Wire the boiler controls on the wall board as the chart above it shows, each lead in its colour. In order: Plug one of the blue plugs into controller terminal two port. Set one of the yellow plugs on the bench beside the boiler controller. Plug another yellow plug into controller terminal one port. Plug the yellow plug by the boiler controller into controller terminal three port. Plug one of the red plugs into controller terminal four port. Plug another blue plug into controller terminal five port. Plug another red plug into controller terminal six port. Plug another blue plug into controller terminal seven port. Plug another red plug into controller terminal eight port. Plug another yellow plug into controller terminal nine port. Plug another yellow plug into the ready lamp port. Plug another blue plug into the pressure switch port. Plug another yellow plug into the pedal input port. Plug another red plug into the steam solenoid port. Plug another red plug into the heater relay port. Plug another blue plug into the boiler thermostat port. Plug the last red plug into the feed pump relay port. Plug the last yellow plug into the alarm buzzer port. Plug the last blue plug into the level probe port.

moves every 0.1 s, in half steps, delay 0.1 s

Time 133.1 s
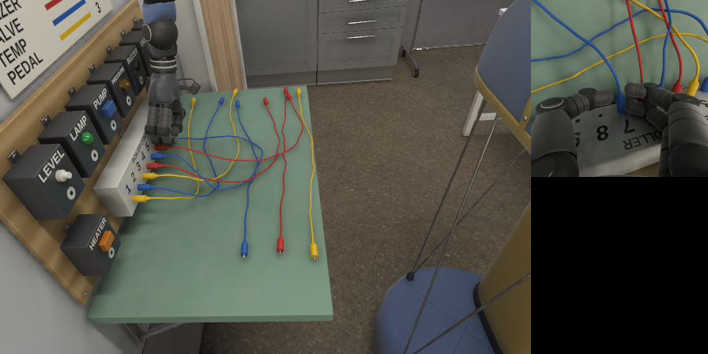C542 R429628436487596477484475405020t500478659i515519660m485521660e519515525

R532480502m500501500
R556466504t500501500m500499500
R573456511500502500500t500497500i500503500m500503500
R582462529503512497500t500496500i500504500e546474548
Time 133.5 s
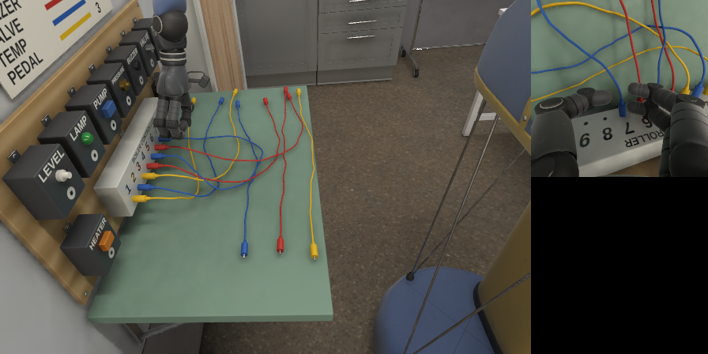C542 R438624437486596477484475405022t500477659i515522660m485522660e523513530

R582476548504522494500
R570492563506530492500
R562506572507534489500
R556510572508536491500
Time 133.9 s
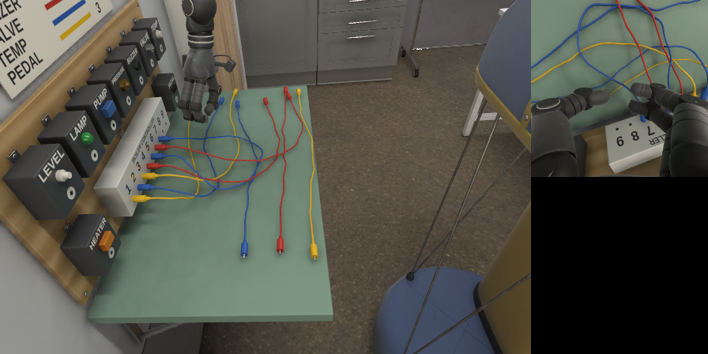C542 R454620448486597482466478408030t500473659i515525661m485525660e534510541

R556510572508538491500e543502534
R557510574508538491500e546498535
R555508574508536491500
R553506571508536491500
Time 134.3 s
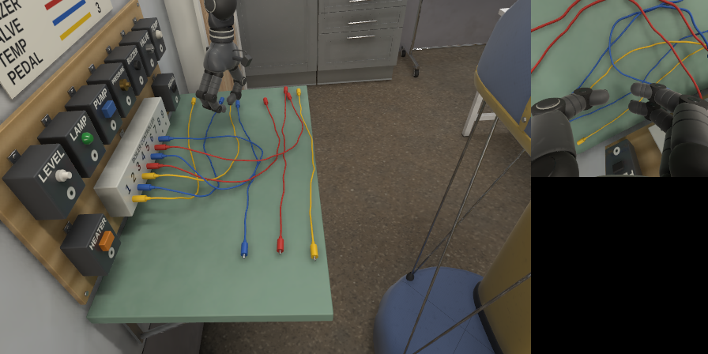C542 R465623465488599490442485420030t500473659i515526661m485525660e544510549

R556510572508538491500
R557510574508538491500e546506529
R554510573508538493500e545504527
R554508573508536493500e544498525
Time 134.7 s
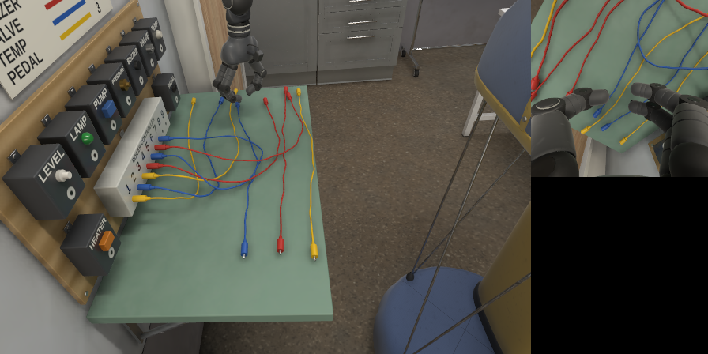C542 R477625481492600498421492439030t500473659i515526661m485525660e555511556

R556510572508536493500e544484523
R554508573506538494500e546484523
R554510573506538494500e551498525
R555508574506538492500e553506526
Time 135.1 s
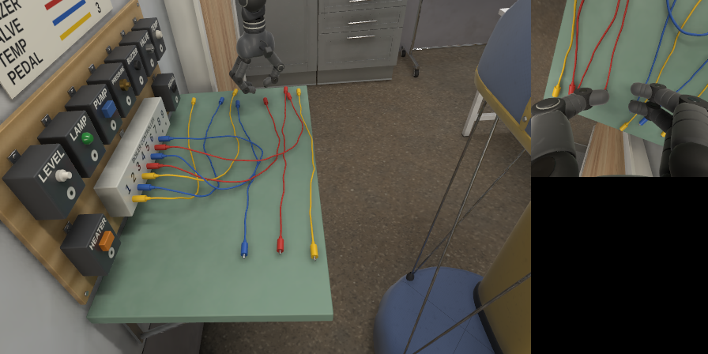C542 R489628497497600504407499463030t500473659i515526661m485525660e565509561

R554508573506538492500e550508523
R554508573508538493500
R553510571507536496500
R553518571506536494500
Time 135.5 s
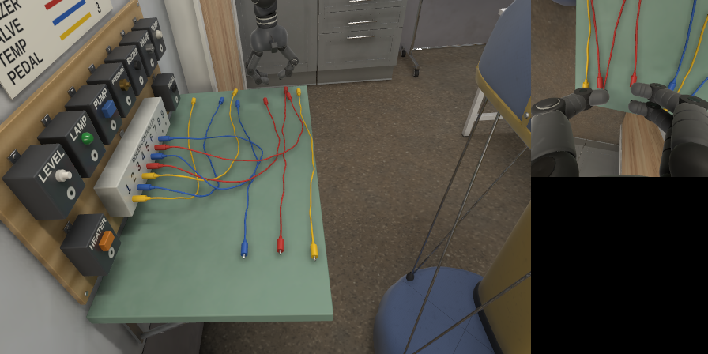C542 R500630513503600508401504490030t500473659i515526661m485525660e576510567

R547526564504532494500
R530536538505520496500
R513538513
R501524497
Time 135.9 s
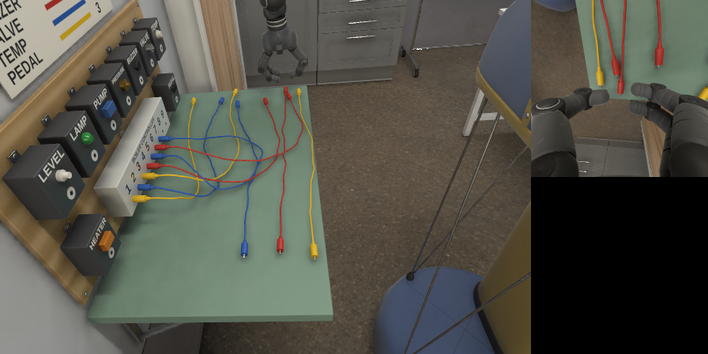C542 R508637524508599510401507509030t500473659i515526661m485525660e585513570

hold
hold
R504496499
hold
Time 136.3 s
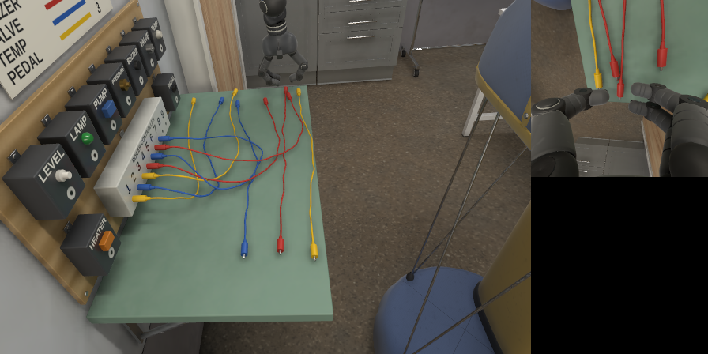C542 R508639524508599510401507509030t500473659i515526661m485525660e584514569

hold
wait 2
R501514497t500504500i500495500m500496500e500516500
R501530496498498501500t500505498i500497498m500498499
R499538496t500504500i500497500m500497500
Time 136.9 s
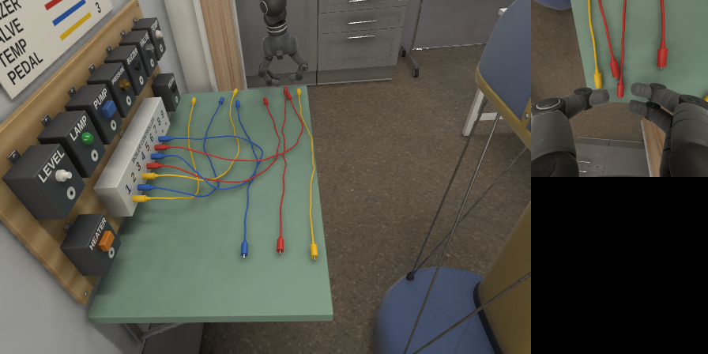C542 R508641524508599510401507509028t500474659i515525661m485525660e584515569

R499534496501498502500t500503499i500498499m500498499
R501534497t500506497i500494498m500495498
R501524497t500500499i500498500m500499500
R501512497t500503499i500496499m500496499
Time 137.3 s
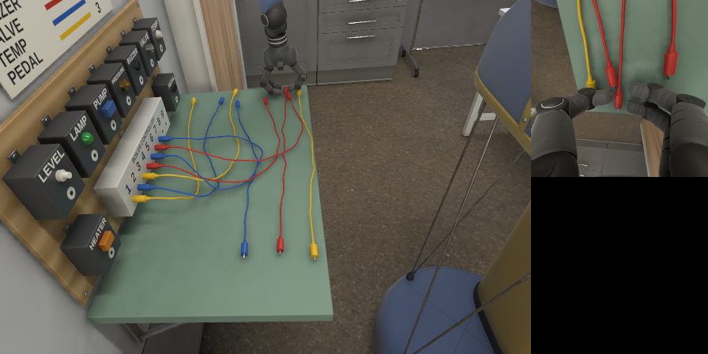C542 R508649524508599510401507507019t500480657i515520659m485521659e582518569

Rt500500503i500498501m500498501
Rt500502503i500496501m500497501
Rt500503502i500496501m500497501
Rt500504502i500496501m500496501
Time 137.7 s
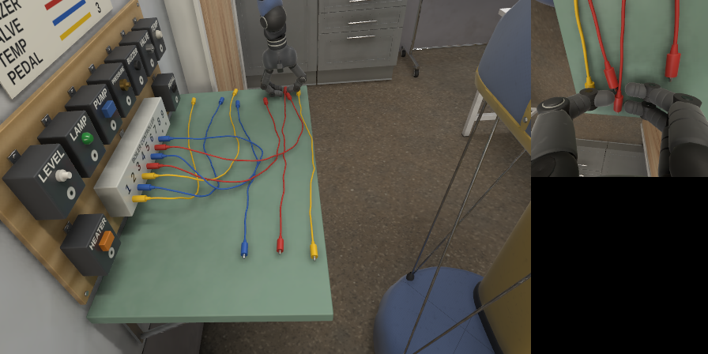C542 R508650524509599510401508507013t500481657i515517660m485518659e581519568

Rt500504501i500495500m500496500
Rt500500501i500495500m500495500
Rt500498501i500495500m500501500
Ri500494500m500501500
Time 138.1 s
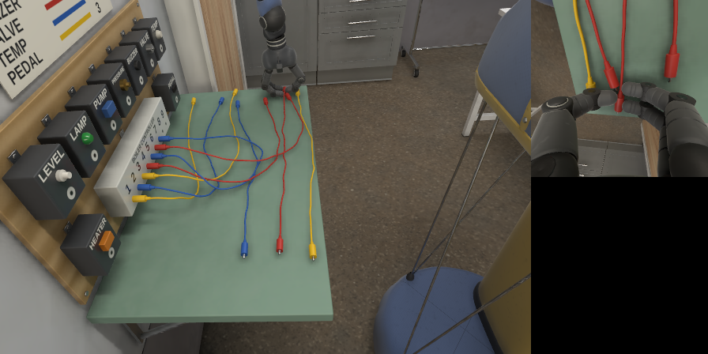C542 R507650523509599510401508507006t500485658i515512661m485515660e581519568

Ri500494500
Ri500494499
Rt500503500i500498498m500497499
Rt500507497i500495496m500493497
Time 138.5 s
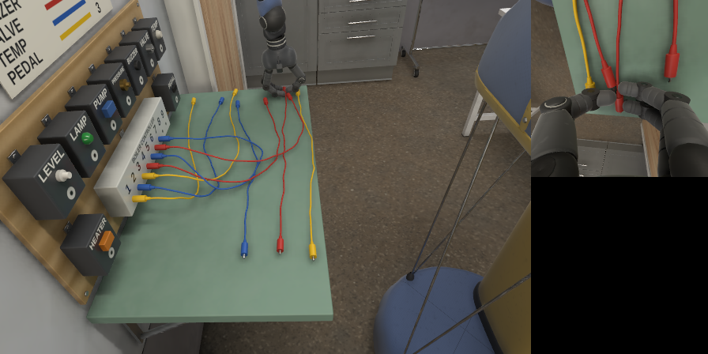C542 R507650523509599510401508507005t500484658i515507661m485516660e581519568

Rt500512494i500492494m500490495
Rt500513494i500490494m500489495
R504504499
Rt500512493
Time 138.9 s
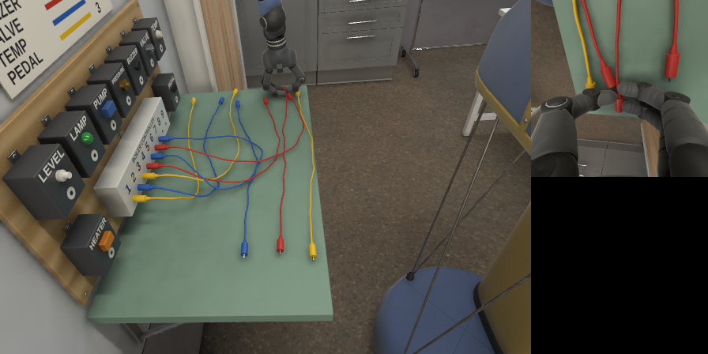C542 R507650523509599510401508507004t500485658i515507660m485515660e581519568

Rt500513493m500489495
hold
Ri500490494
hold
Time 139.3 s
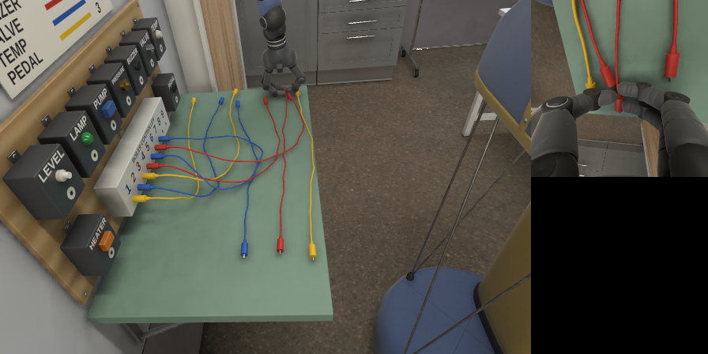C542 R507650523509599510401508507003t500485659i515506660m485515660e581519568

R504502499
R504492499
R504480499
R503470497t500512493i500491495
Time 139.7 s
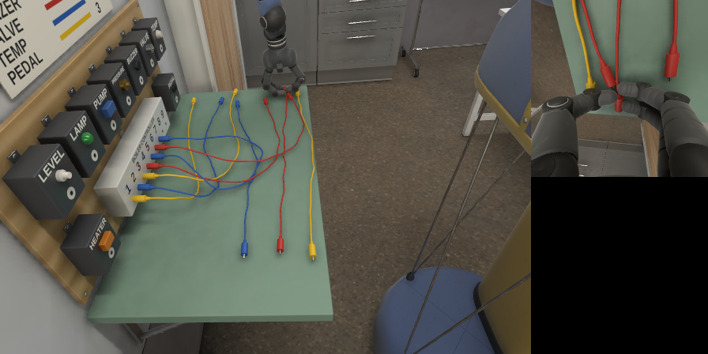C542 R507649524509599510401508507003t500485659i515506660m485515660e581519568

R503466497t500508495i500493497m500493497
R503478497t500507496i500495498
Rm500494497
Ri500494497
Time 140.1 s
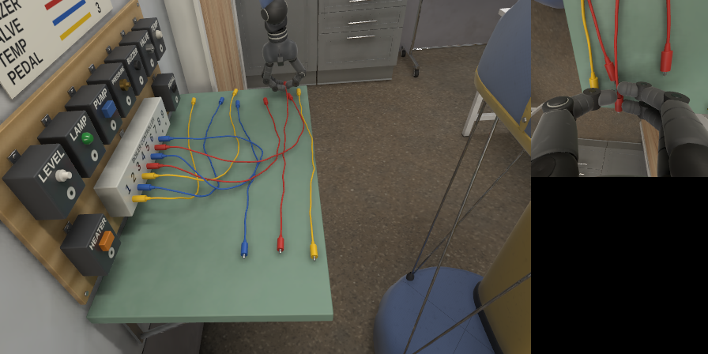C542 R508644524507599510400507507003t500485660i515506661m485515661e584518569

hold
hold
R487498500501500502500
R471498501499500504500
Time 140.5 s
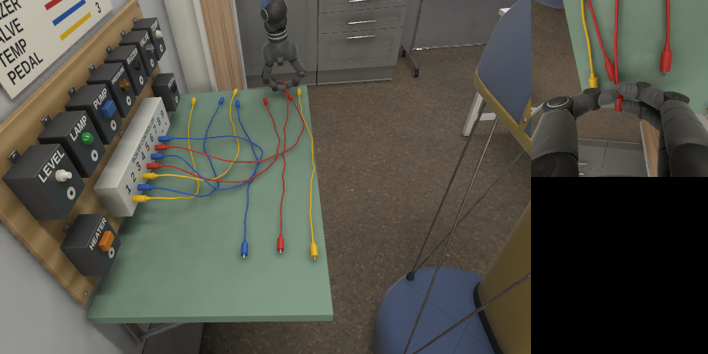C542 R508645524507599510400507507003t500485660i515506661m485515661e584518569

R460500501500500506500e481496494
R456502502500502506500
R456504502500502506500
R465510503500502506500
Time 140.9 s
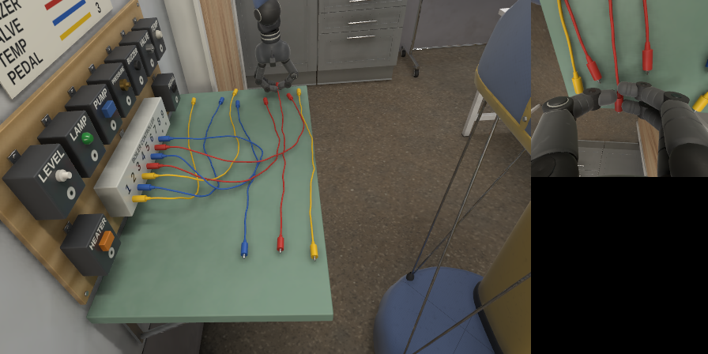C542 R499645524504599510400503508003t500485660i515506661m485515661e580517568

R479514501
R493516498
R501510497t500504496i500500498m500497498
Rt500497498i500508499m500502499
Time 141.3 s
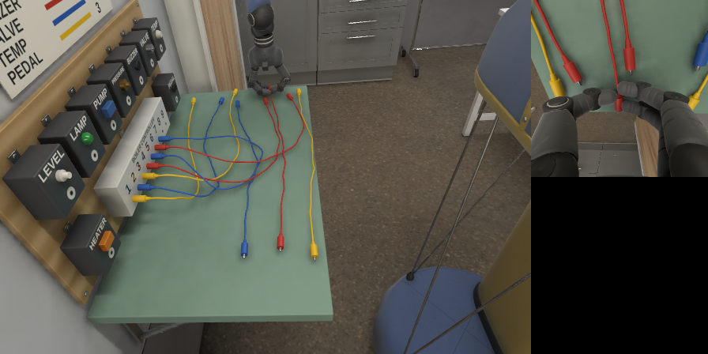C542 R494649525502600510400501509003t500485660i515506661m485515661e577518567

Rt500493500i500514500m500506500
Rt500492501i500514500m500507500
Rt500495500i500509500m500505500
Ri500503500m500502500
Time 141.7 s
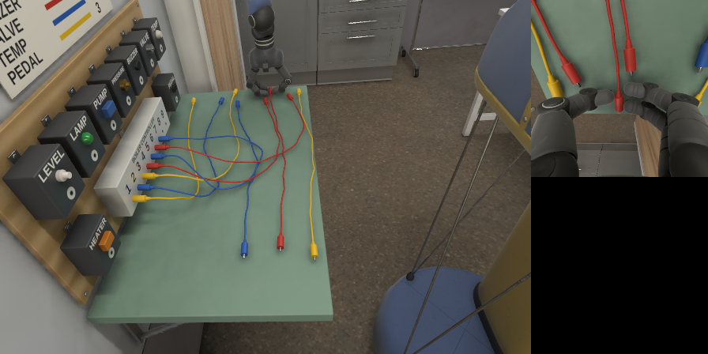C542 R494649525501600510400501508017t500479659i515518660m485519660e577519567

Rt500500499
hold
R501500497
R501504497
R501506497
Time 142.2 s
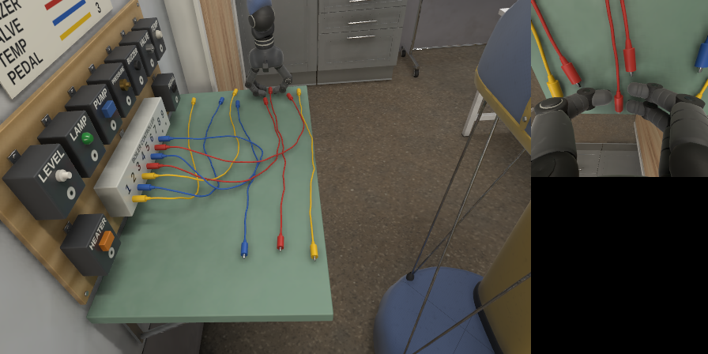C542 R494650525501600510400501508021t500477658i515521660m485521660e577519567

R502506499
hold
Ri500501501
Rt500504500i500497501m500496500
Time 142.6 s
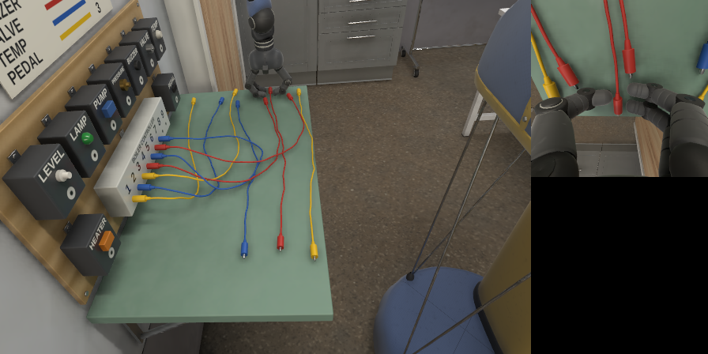C542 R494651525501600509400500508021t500477658i515520659m485521660e577519567

R504500499t500505500i500496501m500495500
Rm500495500
Rt500504500i500497501m500495500
Ri500497501m500495500
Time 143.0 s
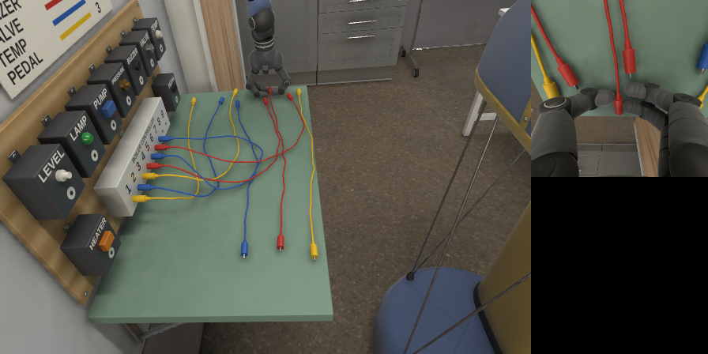C542 R494651525501600509400500509012t500482658i515516659m485516660e577519567

Rt500498500i500497501m500500499
Ri500496501m500501499
Ri500496501
Ri500496501
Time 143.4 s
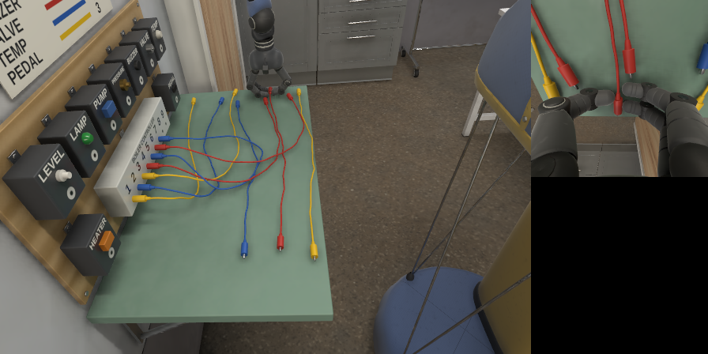C542 R494651525501600509400500508010t500481658i515512659m485516660e577519567

Ri500496501
Rt500501500i500500501
Rt500505498i500499499m500496498
Rt500510496i500496498m500493497
